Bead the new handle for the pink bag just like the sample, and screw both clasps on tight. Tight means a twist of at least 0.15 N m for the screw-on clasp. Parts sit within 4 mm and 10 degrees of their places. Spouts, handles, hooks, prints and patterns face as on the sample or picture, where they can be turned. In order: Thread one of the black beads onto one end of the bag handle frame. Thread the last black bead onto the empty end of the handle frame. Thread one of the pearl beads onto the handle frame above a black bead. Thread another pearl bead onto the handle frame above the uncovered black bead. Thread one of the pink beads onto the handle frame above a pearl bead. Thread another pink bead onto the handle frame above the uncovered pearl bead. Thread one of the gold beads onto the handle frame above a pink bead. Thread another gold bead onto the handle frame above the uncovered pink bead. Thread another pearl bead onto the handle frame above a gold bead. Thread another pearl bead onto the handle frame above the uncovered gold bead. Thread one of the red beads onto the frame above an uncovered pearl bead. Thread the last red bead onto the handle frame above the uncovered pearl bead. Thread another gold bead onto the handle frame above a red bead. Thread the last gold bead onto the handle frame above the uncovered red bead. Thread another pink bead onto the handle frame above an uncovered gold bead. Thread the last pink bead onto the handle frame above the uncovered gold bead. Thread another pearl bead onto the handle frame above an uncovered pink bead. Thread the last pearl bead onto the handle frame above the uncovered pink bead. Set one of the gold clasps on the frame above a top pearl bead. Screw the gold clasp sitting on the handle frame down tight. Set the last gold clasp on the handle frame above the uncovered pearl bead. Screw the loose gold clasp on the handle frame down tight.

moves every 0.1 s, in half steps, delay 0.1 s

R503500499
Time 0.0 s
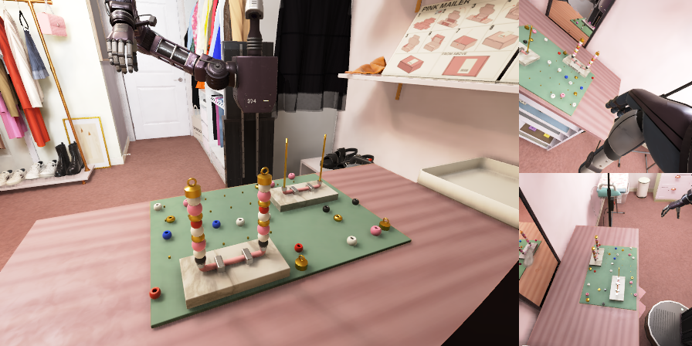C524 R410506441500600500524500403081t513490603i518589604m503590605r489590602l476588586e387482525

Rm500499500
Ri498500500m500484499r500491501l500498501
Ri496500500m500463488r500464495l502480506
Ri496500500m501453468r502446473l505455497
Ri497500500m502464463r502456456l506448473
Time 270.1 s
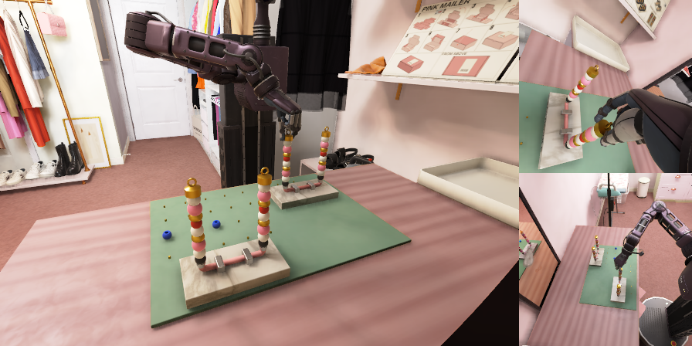C524 R519544406500600500596500471002t501530605i524551605m506538563r492534555l482533549e432487421

Rt509506499i495495498
Rt510507498i494495498
Rt510508497i494495497
Rt510509496i494494497
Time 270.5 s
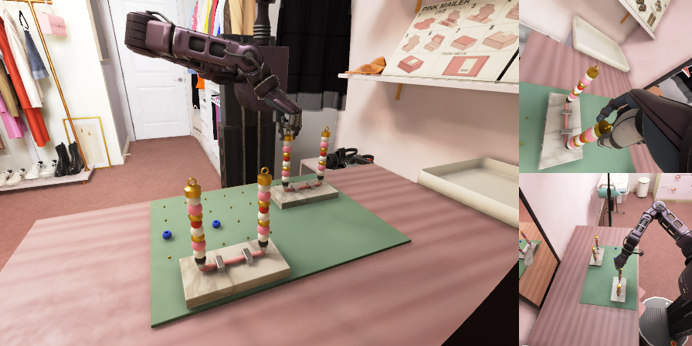C524 R519544406500600500596500471007t506527605i519555605m506538563r492534555l482533549e432487421

Rt510510496i495493497
Ri496491498
Rt504500500i497501500
Rt501497500i498503500
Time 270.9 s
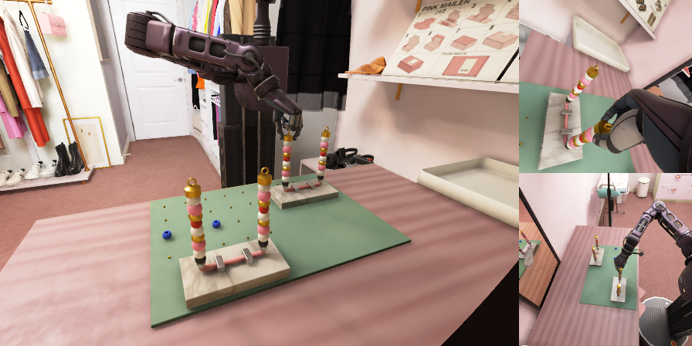C524 R519544406500600500596500471010t513526605i513558605m506538563r492534555l482533549e432487421

Rt501495500i499505500
Rt498496500i501504500
Rt493498500i507501500
Rt487503500i513497500
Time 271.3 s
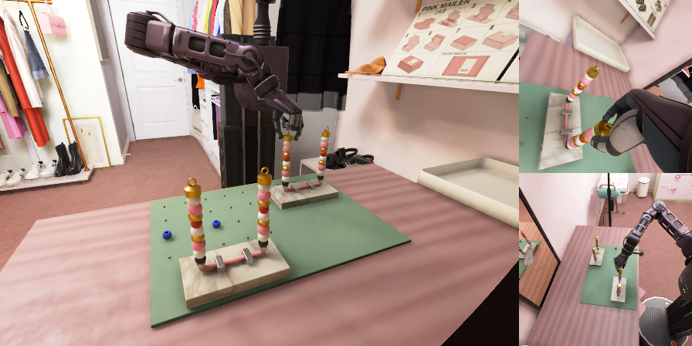C524 R519544406500600500596500471016t511522605i514563605m506538563r492534555l482533549e432487421

Rt485507500i514493500
Rt490508499i509492499
Rt499509499i502492499
Rt506511499i496490498
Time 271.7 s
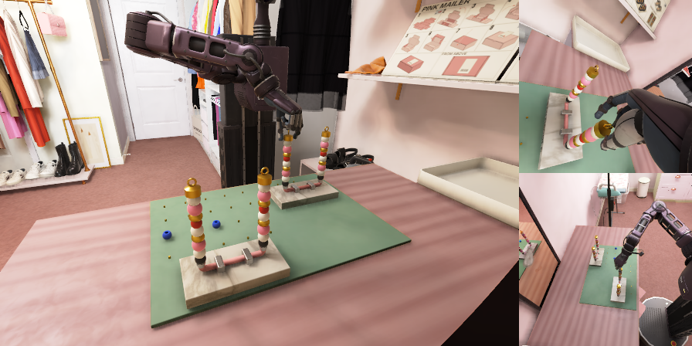C524 R519544406500600500596500471005t498529604i527555605m506538563r492534555l482533549e432487421

Rt509511499i494490498
Rt509507500i495494499
Rt509506500
Rt510506499i496495498
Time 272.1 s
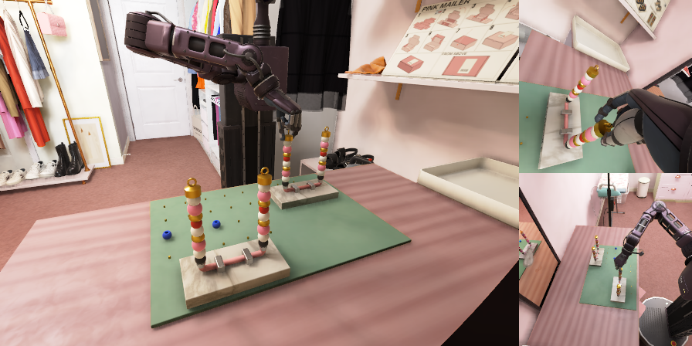C524 R519544406500600500596500471002t500531605i524552605m506538563r492534555l482533549e432487421

Rt510507498i495495497
Rt511507497i494495497
Rt511508497i494494498
Rt510509497i494493498
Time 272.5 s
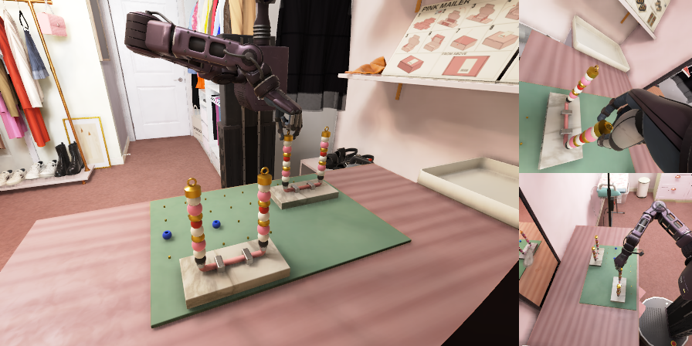C524 R519544406500600500596500471008t507527605i518556605m506538563r492534555l482533549e432487421

Rt509510497i495492498
hold
Rt503498500i498502500
Rt501495500i499505500
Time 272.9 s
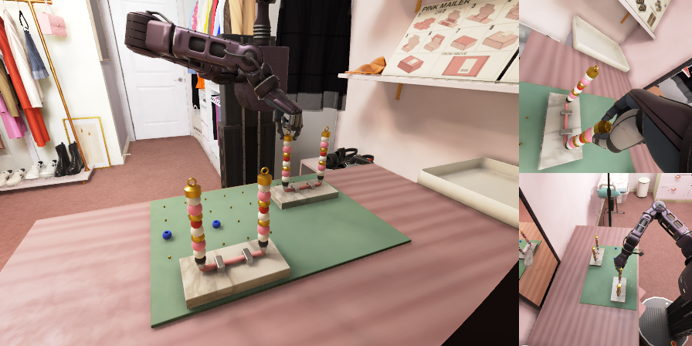C524 R519544406500600500596500471010t513526605i512558605m506538563r492534555l482533549e432487421

Ri500505500
R501500503t495497500i504503500
Rt489501500i511499500
Rt485505500i514494500
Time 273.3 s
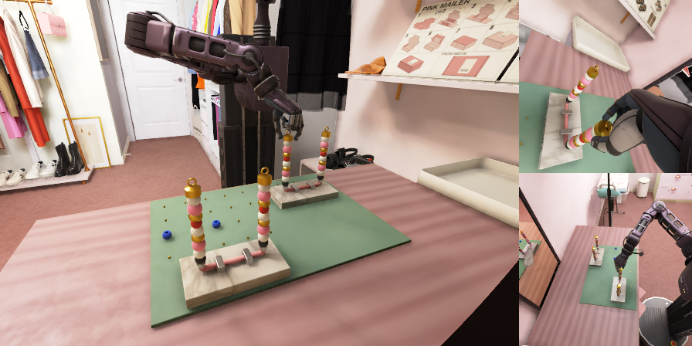C524 R519544406500600500596500471016t511522605i514563605m506538563r492534555l482533549e432487421

Rt487507499i512493500
Rt495509499i505492499
Rt504511499i498491498
Rt509511499i494489497
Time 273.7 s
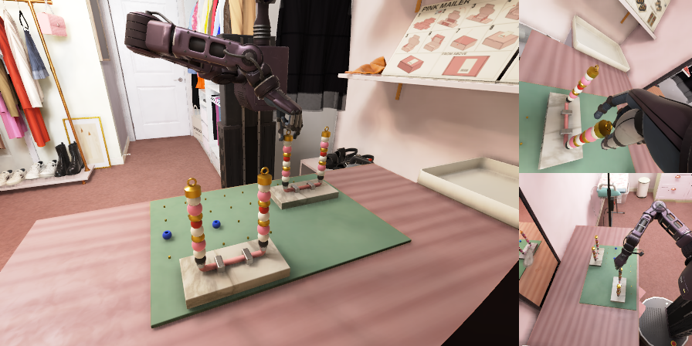C524 R519544406500600500596500471003t498530604i527553604m506538563r492534555l482533549e432487421

Rt510507500i495493499
Ri496495499
Rt509506499i495495498
Rt509507498i495495498
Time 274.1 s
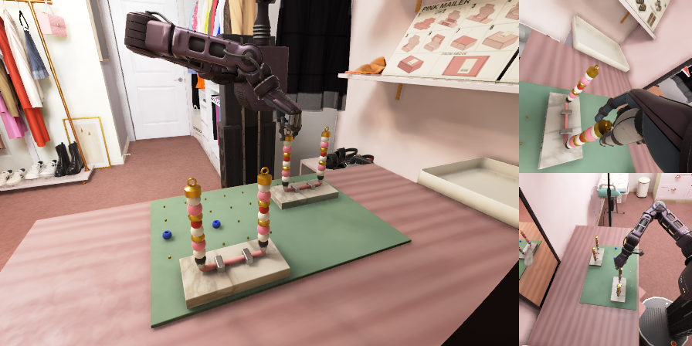C524 R519544406500600500596500471003t502530605i523552605m506538563r492534555l482533549e432487421

Rt510507498i494495498
Rt510508497i494494498
Rt510509497i494493498
Rt509510497i495492498
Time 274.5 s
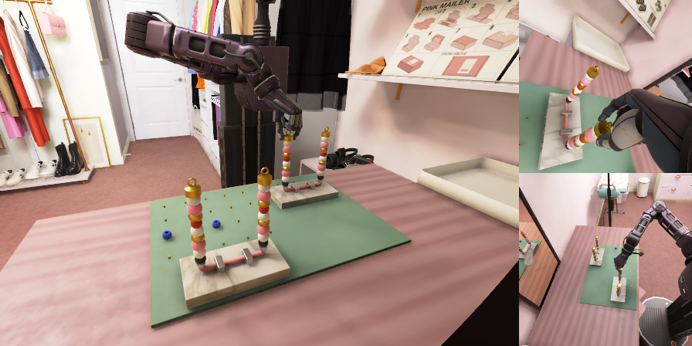C524 R519544406500600500596500471008t508527605i517557605m506538563r492534555l482533549e432487421

Rt508510497
Rt504500500i498501500
Rt502497500i499504500
Rt501495499i499505499
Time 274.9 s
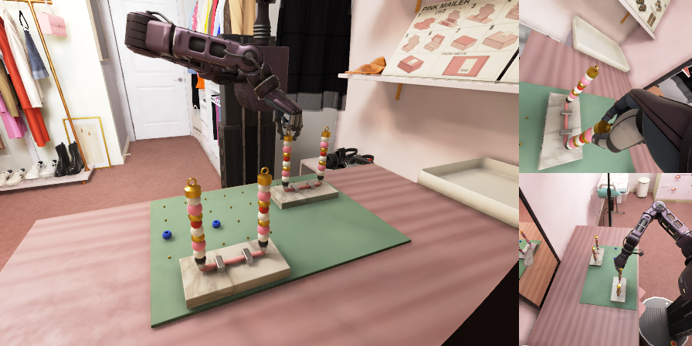C524 R519544406500600500596500471011t513525605i512560606m506538563r492534555l482533549e432487421

Rt497496499i502503499
Rt491499500i508501500
Rt486504500i513496500
Rt486507499i514493500
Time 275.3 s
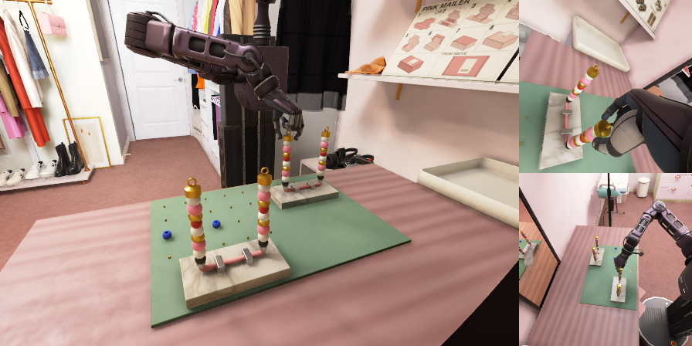C524 R519544406500600500596500471015t506523605i520562605m506538563r492534555l482533549e432487421

Rt492508500i508492500
Rt500509500i500492500
Rt507511500i495490498
Rt509511499i494490497
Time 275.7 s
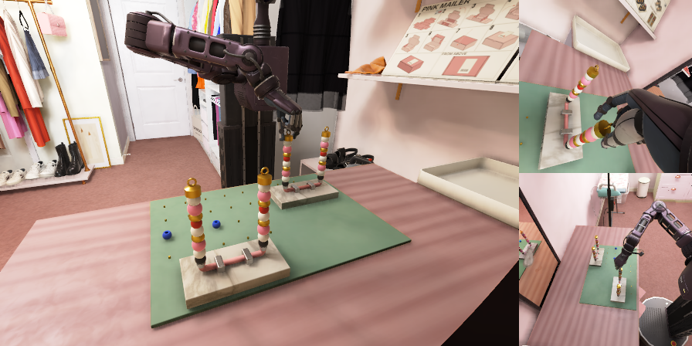C524 R519544406500600500596500471002t499531605i525552605m506538563r492534555l482533549e432487421

Rt509507500i496494498
Rt509506499i496495498
Rt510506499i495495498
Rt510506498i494495498
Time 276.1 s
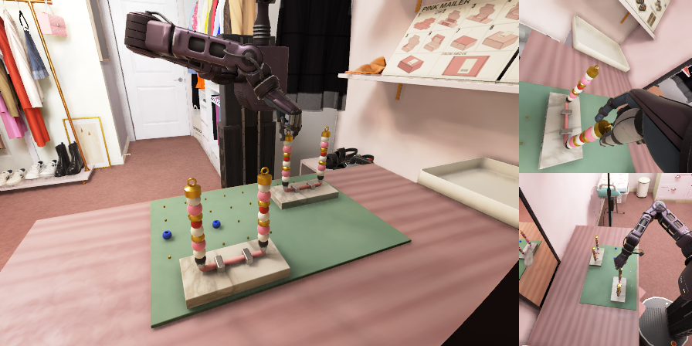C524 R519544406500600500596500471004t502529605i523553605m506538563r492534555l482533549e432487421

Rt510507498i494495498
Rt510508497i494494498
Rt510509497i495492498
Rt509510496i496491497
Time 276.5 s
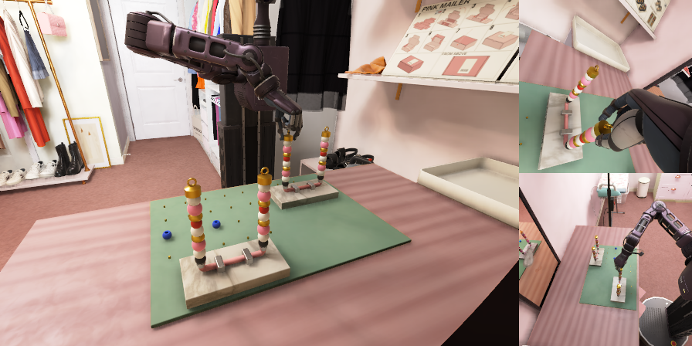C524 R519544406500600500596500471009t510526605i516557605m506538563r492534555l482533549e432487421

hold
Rt502498500i498503500
Rt500495500i498505500
Rt498495500i500505500
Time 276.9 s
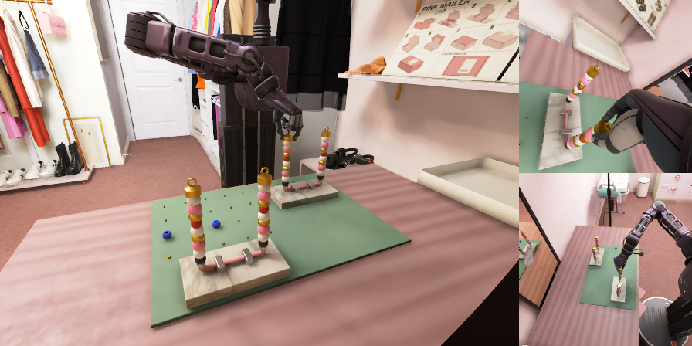C524 R519544406500600500596500471012t514525605i512560605m506538563r492534555l482533549e432487421

Rt493497500i505503500
Rt488502500i512498500
Rt485506500i515494500
Rt489508499i511492499
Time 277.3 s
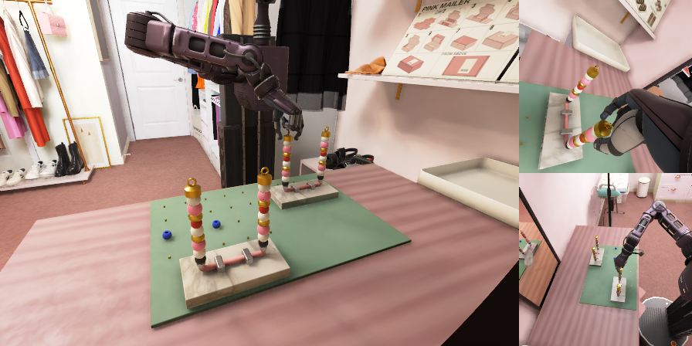C524 R519544406500600500596500471013t503524605i523560605m506538563r492534555l482533549e432487421

Rt497509499i503492499
Rt505510499i497490498
Rt509511499i494489498
Rt509507500i495493499
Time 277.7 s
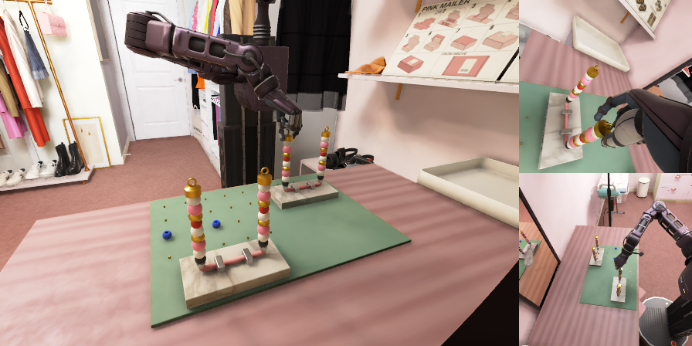C524 R519544406500600500596500471000t500531604i525551604m506538563r492534555l482533549e432487421

Rt509506500
Rt509506499i495496498
Rt510507498i495496498
Rt510507497i494495497
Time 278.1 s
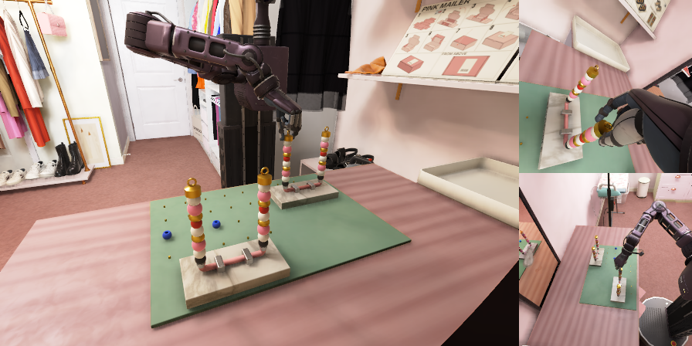C524 R519544406500600500596500471005t504529605i522554605m506538563r492534555l482533549e432487421

Rt510508497i494494498
Rt509509497i494493498
Rt509510497i495492498
hold
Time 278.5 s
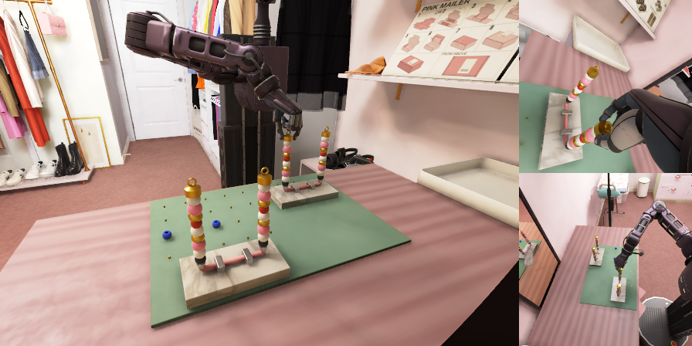C524 R519544406500600500596500471009t511526605i515557605m506538563r492534555l482533549e432487421

Rt502499500i497502500
Rt501496500i498505500
R501500503t500495500i499505500
Rt496496500i503503500
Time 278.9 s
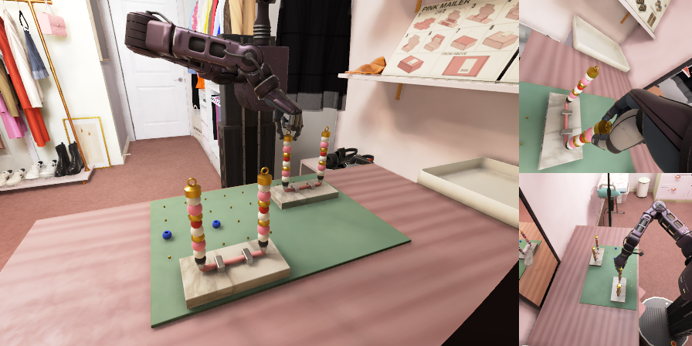C524 R519544406500600500596500471014t514523605i512561605m506538563r492534555l482533549e432487421

Rt490500500i510500500
Rt486505500i514496500
Rt486507499i513493500
Rt493508499i506492499
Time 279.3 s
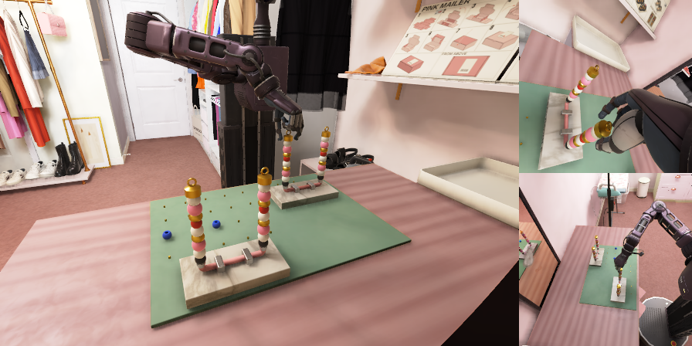C524 R519544406500600500596500471011t500525605i526559606m506538563r492534555l482533549e432487421

Rt502510499i499491499
Rt508511500i494489498
Rt510508500
Rt509507500i496495499
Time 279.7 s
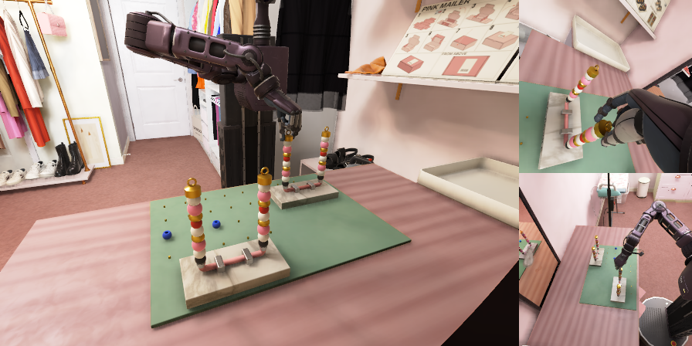C524 R519544406500600500596500471002t500531605i524551605m506538563r492534555l482533549e432487421

Rt509506499i496495498
Rt509506499i495495498
Rt510507498i494495498
Rt511507497i494495497
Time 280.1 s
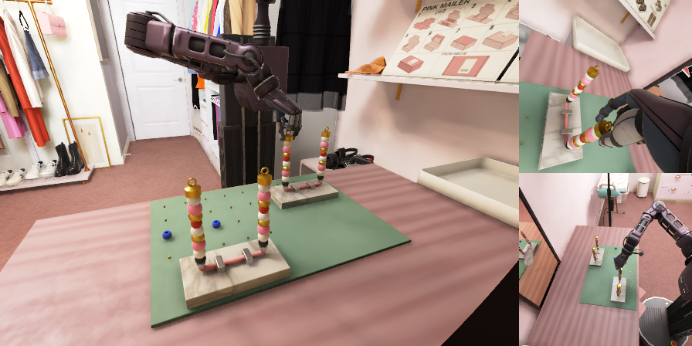C524 R519544406500600500596500471005t503528605i521554605m506538563r492534555l482533549e432487421

Rt511509497i494494497
Rt510510496i495493497
Rt509510497i496492498
Rt504500500i496501500
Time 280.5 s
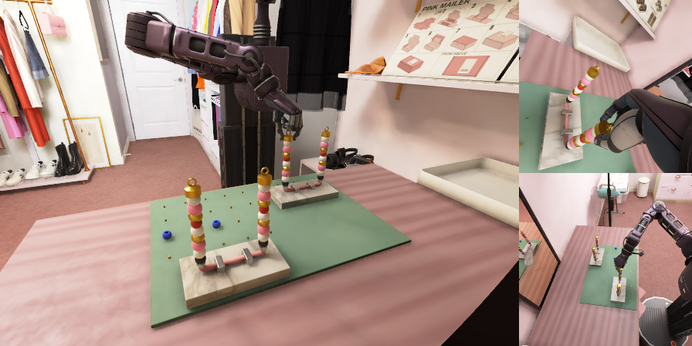C524 R519545406500600500596500471009t511526605i514557605m506538563r492534555l482533549e432487421

Rt503497500i498503500
Rt502495500i499505500
Rt499496500i501504500
Rt493498500i507502500
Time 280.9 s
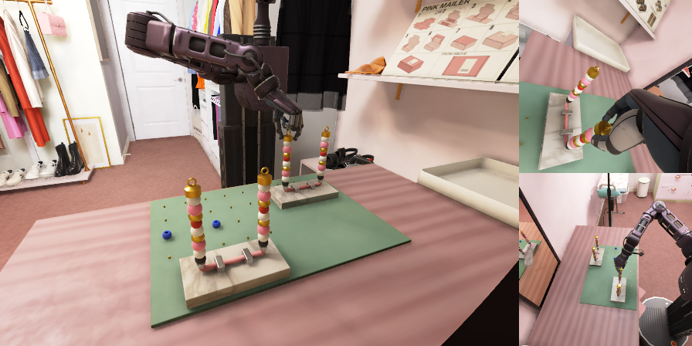C524 R519544406500600500596500471015t513522605i512562605m506538563r492534555l482533549e432487421

Rt487503500i513497500
R501500503t485507499i514493500
Rt490508499i509492500
Rt499509499i502492499
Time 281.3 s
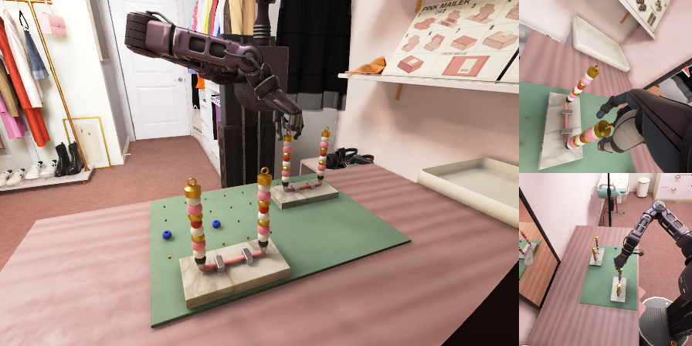C524 R519544406500600500596500471008t498527604i527557605m506538563r492534555l482533549e432487421

Rt506511500i496490498
Rt509511499i494490497
Rt509507500i495494499
Rt509506500
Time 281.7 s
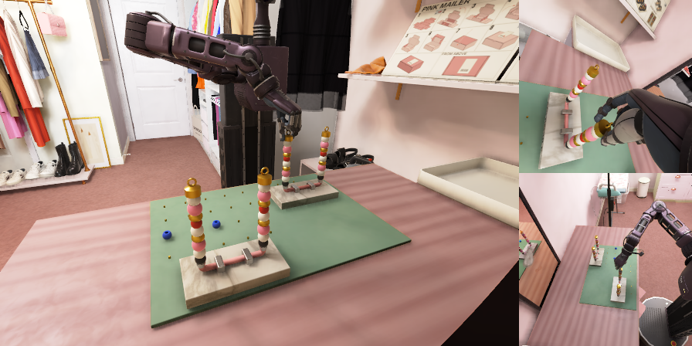C524 R519545406500600500596500471001t500532605i525552605m506538563r492534555l482533549e432487421

Rt509505499i495495498
Rt511506498i495495497
Rt512507498i494495498
Rt512507498i494495498
